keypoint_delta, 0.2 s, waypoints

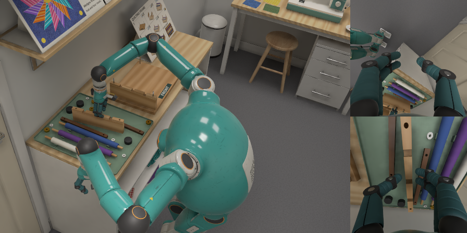R -251 1289 1318, 0 100 0, -26 0 -96, 28, tips 0 -23 145, 12 22 147, -12 22 147. L -207 1185 798, 0 100 0, -96 0 -26, 33, tips 0 26 145, 12 -25 146, -12 -25 146. Base. Camera 1403, 6 70 71, 100 -8 0

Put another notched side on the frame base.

R501515500500499504498499495t500500500i500500500m500500500 L500500500496500499505500501t500500500i500499500m500499500 B500500500
